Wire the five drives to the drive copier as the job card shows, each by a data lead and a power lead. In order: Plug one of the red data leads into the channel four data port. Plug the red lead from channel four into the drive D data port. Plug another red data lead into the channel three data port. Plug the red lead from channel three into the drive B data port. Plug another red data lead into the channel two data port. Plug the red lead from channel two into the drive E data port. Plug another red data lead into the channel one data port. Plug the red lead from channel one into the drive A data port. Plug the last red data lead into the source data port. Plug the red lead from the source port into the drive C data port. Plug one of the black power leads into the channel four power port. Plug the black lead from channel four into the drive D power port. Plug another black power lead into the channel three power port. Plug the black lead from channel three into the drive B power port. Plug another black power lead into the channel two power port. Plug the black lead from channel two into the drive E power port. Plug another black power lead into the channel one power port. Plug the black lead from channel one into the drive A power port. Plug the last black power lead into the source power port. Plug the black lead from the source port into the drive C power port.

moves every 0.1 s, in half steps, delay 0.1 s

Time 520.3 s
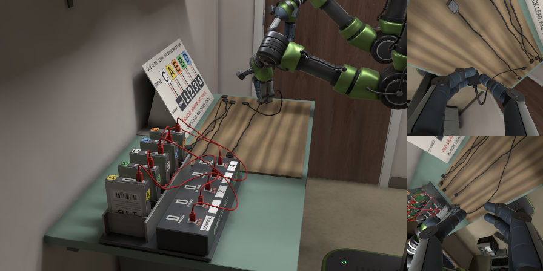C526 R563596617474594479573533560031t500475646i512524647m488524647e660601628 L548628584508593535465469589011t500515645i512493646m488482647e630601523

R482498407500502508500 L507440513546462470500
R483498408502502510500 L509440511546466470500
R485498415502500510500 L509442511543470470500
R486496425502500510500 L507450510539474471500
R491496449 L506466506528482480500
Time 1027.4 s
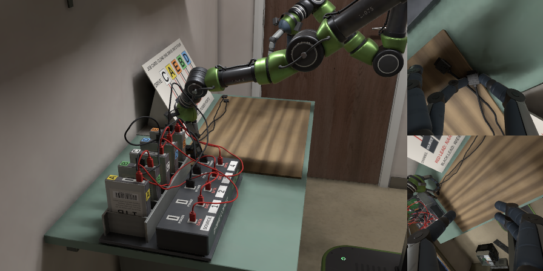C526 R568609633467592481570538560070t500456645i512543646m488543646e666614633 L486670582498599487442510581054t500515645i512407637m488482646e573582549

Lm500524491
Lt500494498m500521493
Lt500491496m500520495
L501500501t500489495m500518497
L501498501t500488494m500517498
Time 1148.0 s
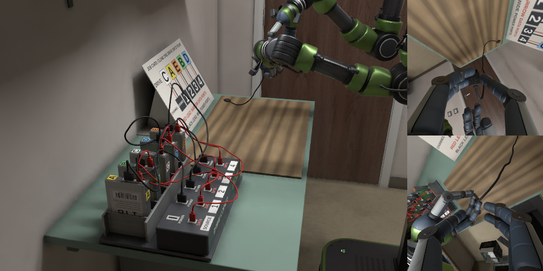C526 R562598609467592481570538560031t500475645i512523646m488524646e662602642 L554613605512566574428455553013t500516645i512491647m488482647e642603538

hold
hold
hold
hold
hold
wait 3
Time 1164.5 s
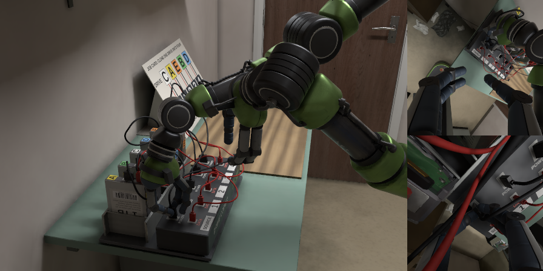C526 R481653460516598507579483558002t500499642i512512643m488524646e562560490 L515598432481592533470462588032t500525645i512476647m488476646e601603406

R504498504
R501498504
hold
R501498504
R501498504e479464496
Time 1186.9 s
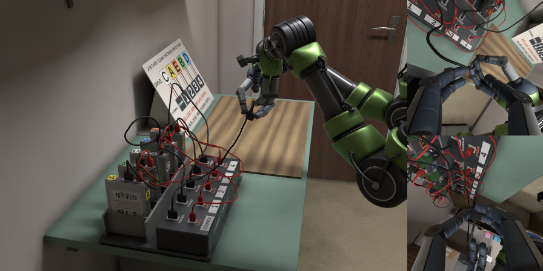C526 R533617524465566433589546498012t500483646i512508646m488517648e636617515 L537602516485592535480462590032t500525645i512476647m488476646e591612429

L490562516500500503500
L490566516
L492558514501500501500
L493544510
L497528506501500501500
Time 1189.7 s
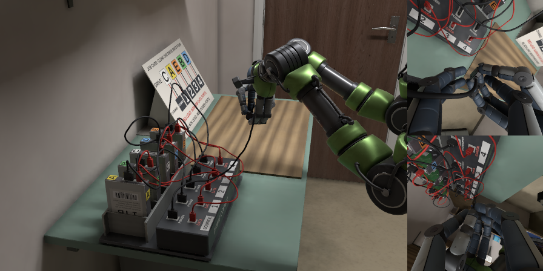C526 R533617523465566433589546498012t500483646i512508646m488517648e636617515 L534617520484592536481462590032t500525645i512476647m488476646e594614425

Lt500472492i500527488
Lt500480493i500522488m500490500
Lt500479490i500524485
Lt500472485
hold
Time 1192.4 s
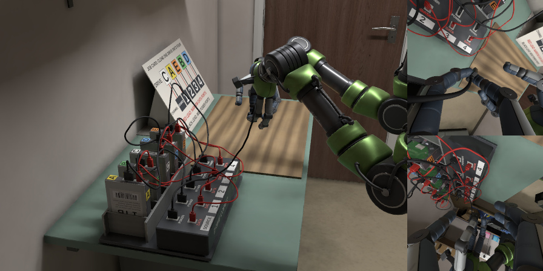C526 R536618535465566433589546498069t500456645i512542647m488543647e633617518 L534617520484592536481462590012t500502643i512487643m488458647e594614425

R504492499509496503500t500504500i500496500m500496500 L467488491496498493500
R506484500516492504500t500512500i500488500m500488500 L432480487490496487500
R509476503524488507500t500512500 L398468484487494479500
R509472503528484508500t500512500i500488500m500488500 L381462485486494475500
R511470503531484508500t500504499i500497499m500496499 L375458482485494472500
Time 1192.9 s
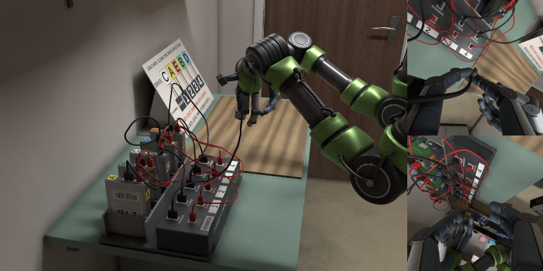C526 R537616536466571439587548508045t500469645i512531647m488532647e632616519 L521613519492595530475469592012t500502643i512487643m488458647e583609433

R513468501531484508500t500517495i500486496m500486496 L375454479484496471500
R516468501533484507500t500503500i500497500m500497500 L378454476484494471500
R516466501533484507500t500515496i500488497m500487497 L378454473484494471500
R514466503533484507500t500496503i500501502m500501502 L379460472484492473500
R514466503531484508500t500508499i500493499m500493499 L381466471481492476500
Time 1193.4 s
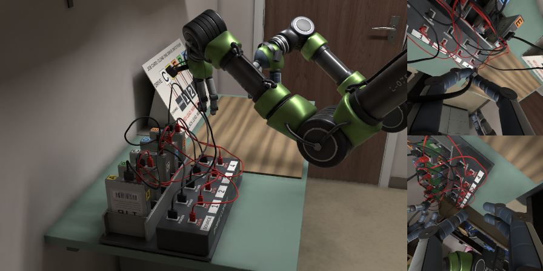C526 R539610537469581451583548527021t500482643i512520645m488520645e630616521 L498606515510598520467484593012t500501643i512487643m488458647e563597442

R514468503531484508500t500493503i500504502m500504502 L386476468479490482500
R514470503530484507500 L391484466479490488500
R514468503531484508500 L399492463473492496500
R514466503531484508500t500497500m500502500 L406502465469496503500
R514466503531484508500 L427526468466502509500
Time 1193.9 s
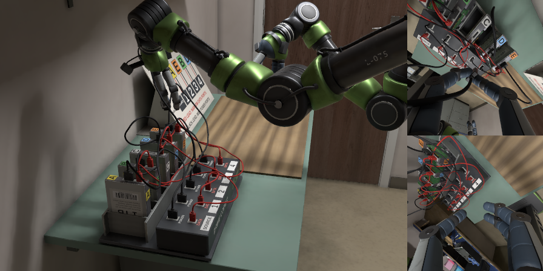C526 R541604538468589467577545546030t500475646i512523647m488523647e627616522 L475602509520598505461503592012t500501643i512487643m488458647e543577447

R514470503528486505500 L449550475469506512500
R514476503523488505500 L473568485479506510500
R510482501517492503500 L490570493
R508488500 L499552496
R504492499
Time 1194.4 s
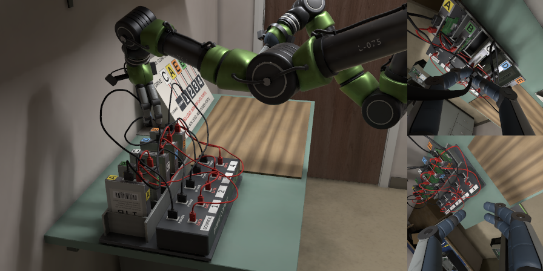C526 R543600539467592479571538560032t500475645i512524647m488524647e624615524 L467613505515598489463516591012t500501643i512487643m488458647e538567450

R503496497 L501510496500500503500
R503498497501500501500 L503502497
hold
hold
R501498499
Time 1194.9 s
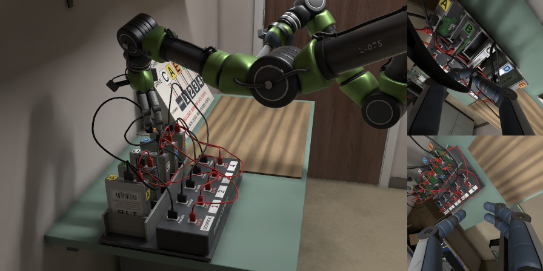C526 R544599539467592481570538560032t500475645i512524647m488524647e624615524 L467616505514598488463516591012t500501643i512487643m488458647e539569450

hold
hold
hold
hold
hold
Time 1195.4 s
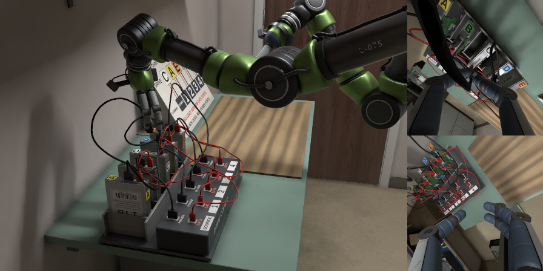C526 R544599539467592481570538560032t500475645i512524647m488524647e624615524 L467616505514598488463516591012t500501643i512487643m488458647e539569450

L501512499
L501528499
L501542499
L501548499500498500500
L501544499
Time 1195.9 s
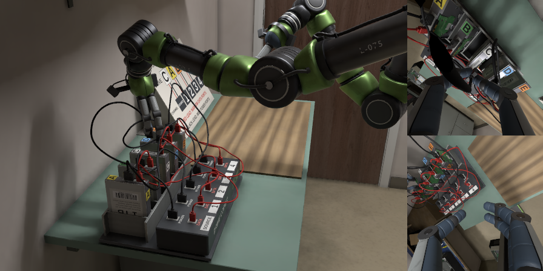C526 R544599539467592481570538560032t500475645i512524647m488524647e624615524 L466620505514598488463516591012t500501643i512487643m488458647e539569450

L503540497
L504526499
hold
hold
L503500497
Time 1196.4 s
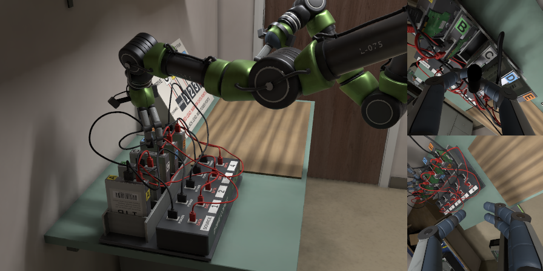C526 R544599539467592481570538560032t500475645i512524647m488524647e624615524 L466627505514598488462516591012t500501643i512487643m488458647e539570450

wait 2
L503502497
L501508499
L501512499500498500500
L501512499
L504510499
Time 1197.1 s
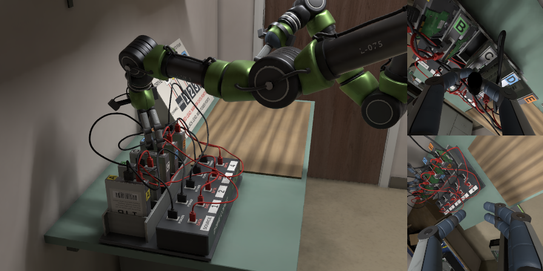C526 R544599539467592481570538560032t500475645i512524647m488524647e624615524 L466628505514598488461516591012t500501643i512487643m488458647e539569450

L504510499
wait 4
L503500497
hold
hold
L500500497
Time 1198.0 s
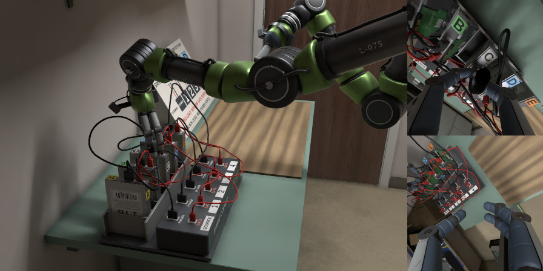C526 R544599539467592481570538560032t500475645i512524647m488524647e624615524 L466630505514598488461516591012t500501643i512487643m488458647e539569450

L500498497
hold
L500498497
L499498499
L499498499
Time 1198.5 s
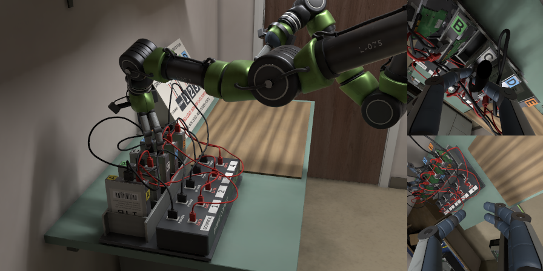C526 R544599539467592481570538560032t500475645i512524647m488524647e624615524 L466630505514598488461516591012t500501643i512487643m488458647e539568450

L499500499
hold
L503504497
L504506496500500503500
L507508496502500510500
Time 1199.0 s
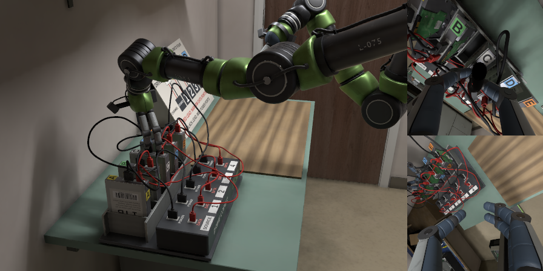C526 R544599539467592481570538560032t500475645i512524647m488524647e624615524 L465630506514598488461516591012t500501642i512487643m488457647e538567451

L510510496504500518500
L514514494507500527500
L517516491509500531500
L515518493506500525500
L511520494504500515500
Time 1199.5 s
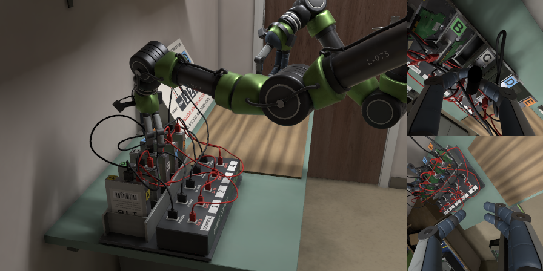C526 R544599539467592481570538560032t500475645i512524647m488524647e624615524 L466631505501600492459508591011t500500642i512486643m488458647e546579447

L507524496
L504526496500500500500
L504528496499500496500
L504530496497500489500
L504530496496500485500
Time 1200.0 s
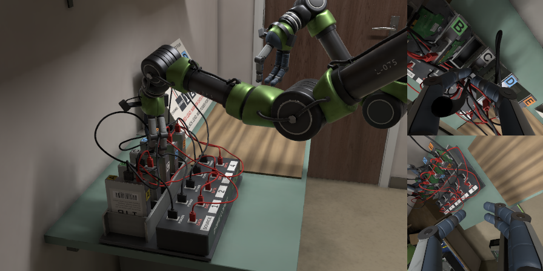C526 R544599539467592481570538560032t500475645i512524647m488524647e623615524 L467631505494600494459503591011t500499641i512486643m488458647e549584446

L503528494496500482500
L503526494496500485500
L504524493
hold
hold
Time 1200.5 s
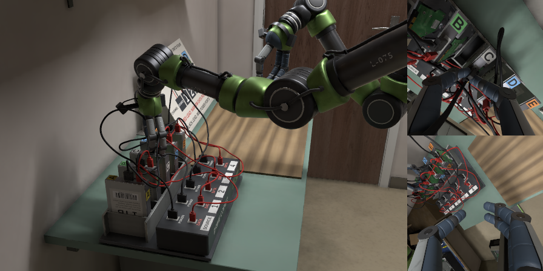C526 R544599539467592481570538560032t500475645i512524647m488524647e623615524 L467632505502600491459509591010t500498640i512484643m488457647e546579448

hold
hold
hold
R497500497
hold
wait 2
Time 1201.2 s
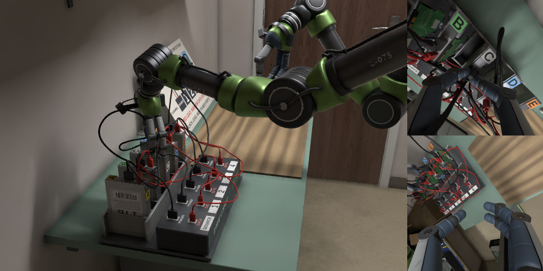C526 R544599539467592481570538560032t500475645i512524647m488524647e623615524 L467632505502600491459509591010t500498640i512484643m488457647e545579448

L504518493
L504512493
L504506493
L504500493
R500498497 L504496493
L506492494
L506492494501500499500
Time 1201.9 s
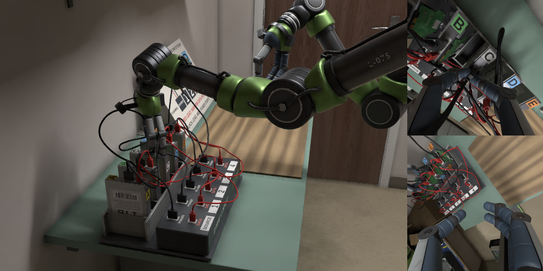C526 R543599540467592481570538560032t500475645i512524647m488524647e623615524 L467632505503599491459510591010t500499641i512485643m488458647e546579448

L506492494
hold
hold
hold
hold
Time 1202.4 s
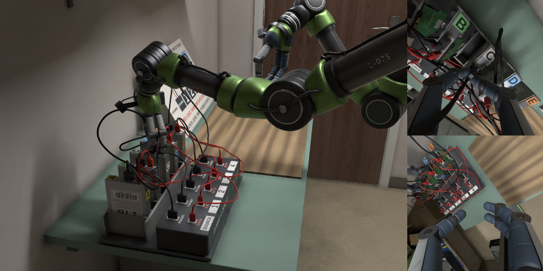C526 R543599539467592481570538560032t500475645i512524647m488524647e623615524 L468631505504600491459510591010t500498641i512485644m488458647e546580447

hold
hold
R504498499
hold
hold
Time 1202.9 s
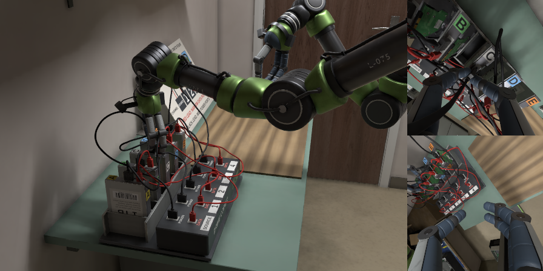C526 R543599539467592481570538560032t500475645i512524647m488524647e623615524 L467631505504600491459510591010t500498641i512485644m488458647e546580447

R503500497
hold
hold
hold
hold
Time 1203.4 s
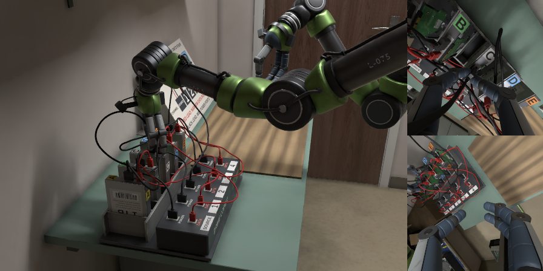C526 R544599539467592481570538560032t500475645i512524647m488524647e624615524 L468631505504600491459510591010t500498641i512485644m488458647e546580447

hold
hold
hold
hold
R501500499499500499500t500497500i500504500m500504500 L503478497
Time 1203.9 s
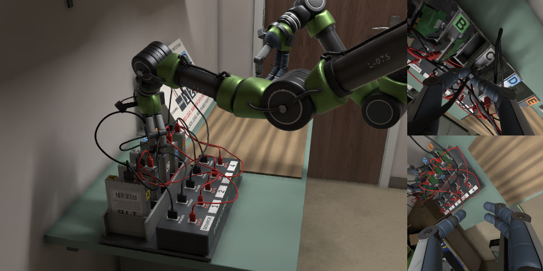C526 R544599539467592481570538560032t500475645i512524647m488524647e624615524 L467631505504600491459510591010t500498641i512485644m488458647e546580447

R501502499496500499500t500496500i500505500m500505500 L503452497
R500504497493502499500 L501418499
R499506496493504499500t500498500 L501396499
R499508496491504497500 L506378500
R496512496489506497500 L513374501501500501500
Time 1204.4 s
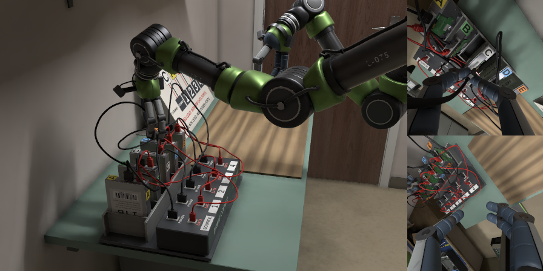C526 R543600539468592478571539558040t500471645i512528647m488528647e624615524 L467618505504600491459510591010t500498641i512485644m488458647e545578448

R491518494480510495500 L535392509507502504500
R490526493472514495500 L561422520510502510500
R487532493466516492500 L591462530509506514500
R487534493465518493500 L614496535504508515500
R487534493466518492500 L625520535502510518500
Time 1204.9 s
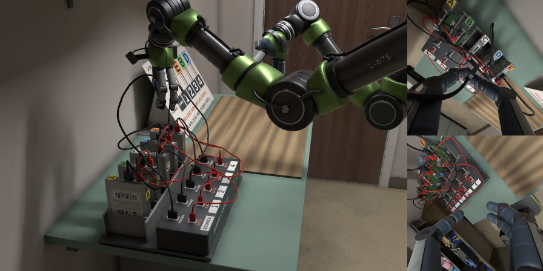C526 R541605538469588463578545543041t500471645i512528647m488529647e626616523 L480601510496600496461502592010t500498641i512485644m488458647e551584449

R489534492466518492500 L629530534499510518500
R489532492466516492500 L629536531500510520500
R489532492466516492500 L629536528503512520500
R489530492466518492500 L629538525507510518500
R490530493469518492500 L629536525510508515500
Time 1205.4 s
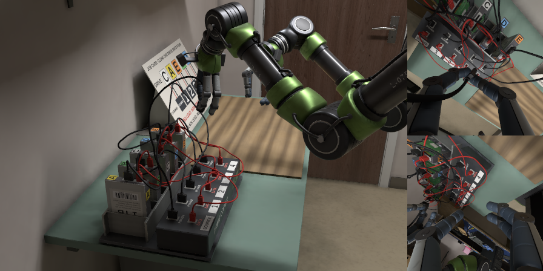C526 R538612537469579448584549524041t500471645i512528647m488529647e629616521 L503608516483599498468497595010t500498641i512485644m488458647e568597448

R490530493469518492500 L630534524514502511500
R490528493469516492500 L626532522518496507500
R491526494473514493500 L615528520524488501500
R493522496477512495500 L596524518525482494500
R496514496484508496500 L564516512520484494500
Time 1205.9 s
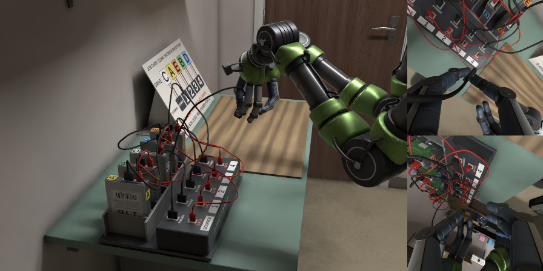C526 R536617535467569435588547504041t500471645i512528647m488529647e631616519 L528614521477597509467483593010t500498641i512485644m488458647e586608440

L534508505
hold
L504498499501500499500
hold
L503498497
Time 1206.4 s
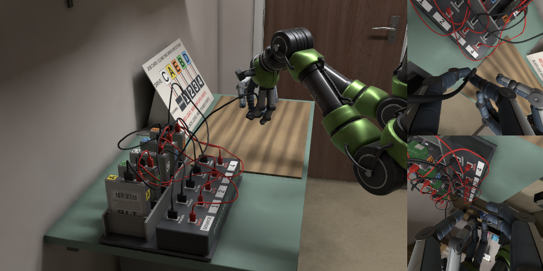C526 R535619535466566433589545499041t500471645i512528647m488529647e632617519 L533616523479597514461478589010t500498641i512485644m488458647e591610436

hold
hold
R501498496 L503500497
hold
hold
Lm500488500
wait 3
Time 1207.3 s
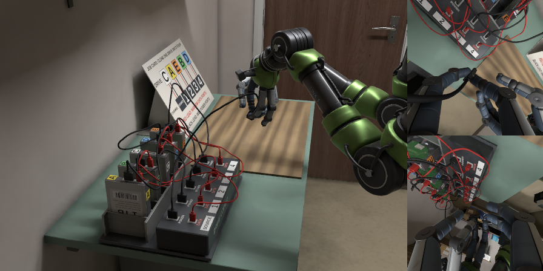C526 R535619535466566433589546499041t500471645i512528647m488529647e632617518 L534616523479597514461478590015t500498641i512485644m488449647e591611436

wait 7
L500498497
hold
hold
Rt500507500i500493500m500493500
hold
Rm500494500
hold
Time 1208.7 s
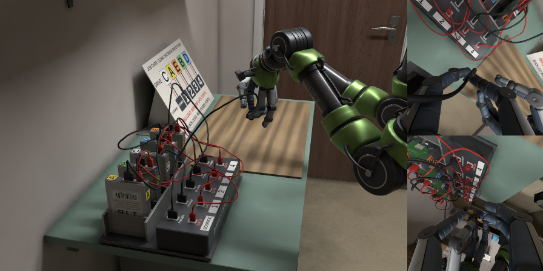C526 R535619535466566433589546499031t500475645i512524647m488524647e632617518 L533616523479597514461478590016t500498641i512485644m488446647e591610436

hold
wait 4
R501494482
R500490466500502500500
R499486455
R499486452499502501500
